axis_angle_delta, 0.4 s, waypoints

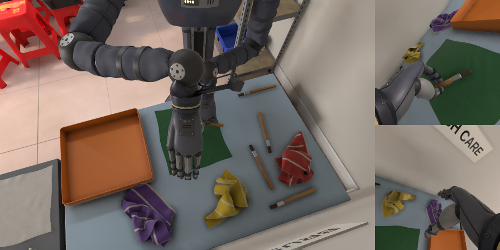R 610 -14 323, 0 0 -100, 100 0 0, 96, tips 15 -12 123, 21 106 124, 4 106 125, -13 107 122, -28 104 102. L 379 11 48, 0 0 -100, -100 5 0, 9, tips 15 -34 124, 24 -56 126, 6 -58 125, -10 -42 56, -22 -41 51. Base. Camera 797 -7 847, -45 -4 -89, -3 100 -3

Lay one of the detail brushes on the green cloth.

right position: 0.0 0.0 0.0
left position: -0.7 -3.0 0.0; rotation: 0.02 0.00 1.00 17.3; gripper: 0.0; thumb: 0.1 -1.2 -0.4; index: -0.2 0.6 -0.2; middle: -0.1 0.5 -0.2; ring: 0.0 0.0 0.0; little: 0.1 0.1 0.1
